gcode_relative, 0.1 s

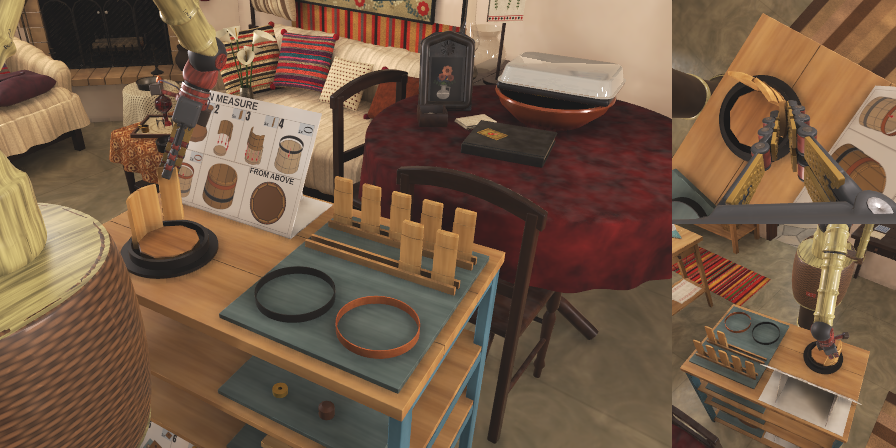R 582 254 164, -37 24 -90, 78 60 -16, 9. Base. Camera -274 -741 766, 72 46 -51, 53 -85 -1

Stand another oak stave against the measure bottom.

G91 G1 X-0.9 Y0.3 Z-2.8 A0.0 B0.0 C0.0 S0.0
